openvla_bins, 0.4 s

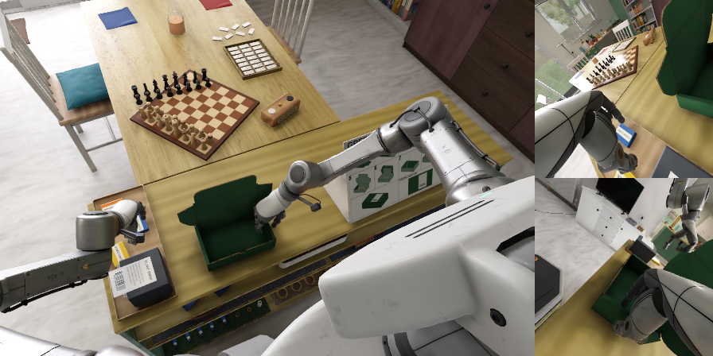R 2 156 1089, -6 57 82, -90 32 -29, 15, tips 15 29 134, 17 74 135, 7 47 75, -11 45 66. L -365 144 984, -5 58 81, -3 81 -58, 40, tips 12 -12 134, 17 -90 136, 7 -47 81, -11 -44 71. Base. Camera 1779, 6 -57 -82

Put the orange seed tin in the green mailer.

132 116 112 128 128 128 37 128 128 128 128 128 128 128 128 129 128 127 130 75 92 151 131 101 91 99 128 128 128 128 128 128 128 128 128 128 128 128 128 128 128
